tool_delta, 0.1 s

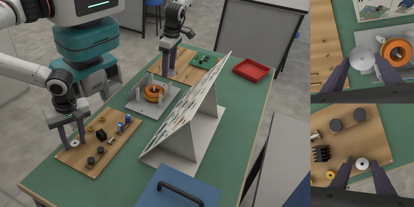R -243 672 558, 0 100 0, -85 0 -53, 45. L 89 594 921, 1 100 0, -46 1 -89, 64. Base. Camera 686, 3 65 76, 100 -5 0

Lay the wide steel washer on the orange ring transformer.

R500500500 L487560493500500501494 B500500500
